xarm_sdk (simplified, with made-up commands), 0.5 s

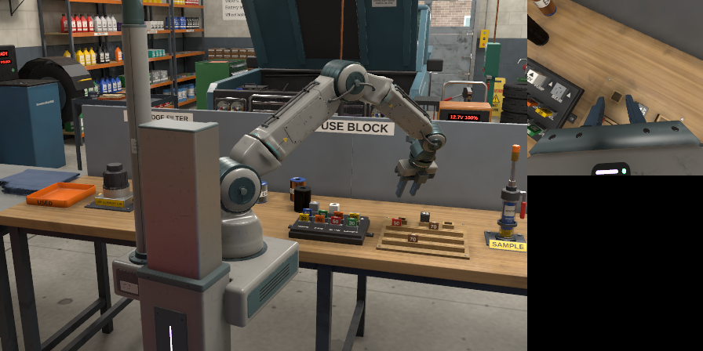R 633 -290 107, 35 33 -88, 68 -73 0, 38. Base. Camera -1037 -627 615, 86 43 -27, 44 -90 0
arm.set_servo_cartesian([633.2, -290.0, 106.5, -179.7, -28.7, 43.0])
arm.set_gripper_position(290)
base.move(0.0, 0.0, 0.0)

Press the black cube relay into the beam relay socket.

arm.set_servo_cartesian([654.4, -347.1, 74.6, -180.6, -35.0, 10.8])
